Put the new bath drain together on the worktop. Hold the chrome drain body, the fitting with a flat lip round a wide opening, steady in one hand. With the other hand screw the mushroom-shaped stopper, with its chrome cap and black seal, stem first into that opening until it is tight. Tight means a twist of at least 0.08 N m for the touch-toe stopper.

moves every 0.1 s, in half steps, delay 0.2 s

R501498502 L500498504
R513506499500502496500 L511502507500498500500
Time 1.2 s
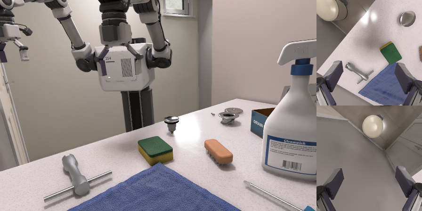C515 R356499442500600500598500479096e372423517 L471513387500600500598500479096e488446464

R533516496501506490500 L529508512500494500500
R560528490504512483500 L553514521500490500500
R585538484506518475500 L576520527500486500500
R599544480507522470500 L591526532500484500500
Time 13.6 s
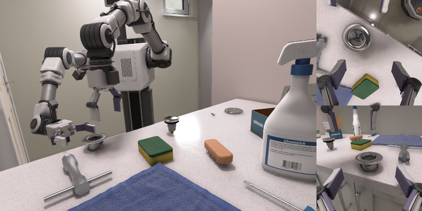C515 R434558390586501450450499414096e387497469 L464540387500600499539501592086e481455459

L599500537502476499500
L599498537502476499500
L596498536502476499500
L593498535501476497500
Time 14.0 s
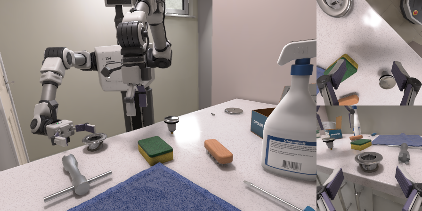C515 R434558389586501450450499414096e387497469 L485541395499600500522500597086e498446463

L584500532501478497500
L563500524501484497500
L541498517501490497500
L520498509
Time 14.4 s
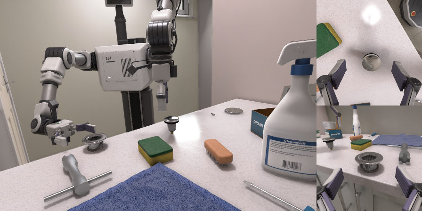C515 R434558389586501449449499414096e387497469 L503541401499600500507500600086e514442467

hold
hold
hold
R516500495 L501510502500498500484
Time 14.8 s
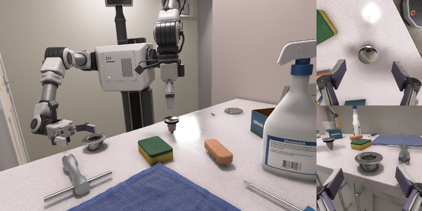C515 R434558389586501449449500414096e387497469 L506541402500600500505500600086e517442467

R532502487499500498500 L500524500
R547504477 L500536500
R552502474501500497500 L500538500
R544498479 L500532500
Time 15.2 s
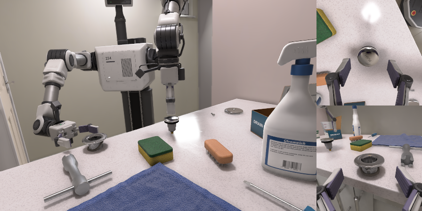C515 R439559387586500450450500414096e389500469 L506544401500600500504500600070e516444466

R531496485 L498522501
R513496494 L498510504
hold
hold
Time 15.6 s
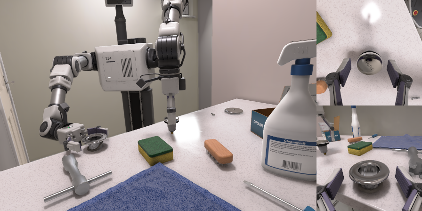C515 R448559382587499450450500413096e394508469 L506551401500600500504500600070e516448463

R499496506500500500460 L499498503499500498468
R499496503500500500460 L499498503
R499498503500500500460
hold
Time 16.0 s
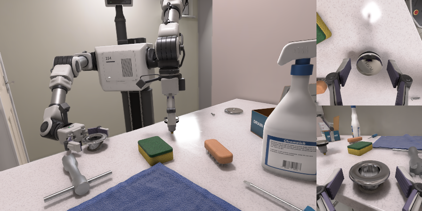C515 R448559382586500450450500414096e394507469 L506551401500600500504500600070e516448463

hold
R498496504500500500460
R498496504500500500460
R498496504500500500490
